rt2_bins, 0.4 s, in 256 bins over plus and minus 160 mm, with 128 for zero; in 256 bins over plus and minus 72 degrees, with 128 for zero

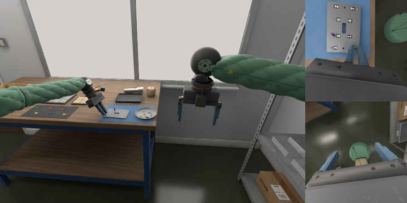R 639 -49 230, 0 0 -100, 0 -100 0, 110. L 908 477 28, -6 -50 -87, -99 11 0, 13. Camera 154 21 553, 87 17 -47, 19 -98 0

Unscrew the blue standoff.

0 129 128 128 128 128 128 0 130 127 128 128 127 40 224
